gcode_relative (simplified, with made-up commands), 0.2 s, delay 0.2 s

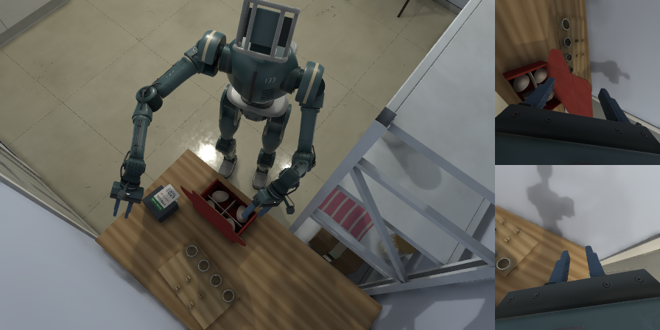R 764 -307 291, 72 -9 -69, 20 -92 33, 30. L 613 165 343, 59 -38 -71, 45 -58 68, 84. Base. Camera 984 169 1671, -38 -6 -92, -32 95 7

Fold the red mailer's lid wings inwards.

T1 G91 G1 X-30.6 Y5.9 Z-5.4 A2.4 B1.6 C7.1 S30.5
T2 G91 G1 X15.7 Y5.8 Z-17.4 A-0.3 B3.9 C0.8 S25.6
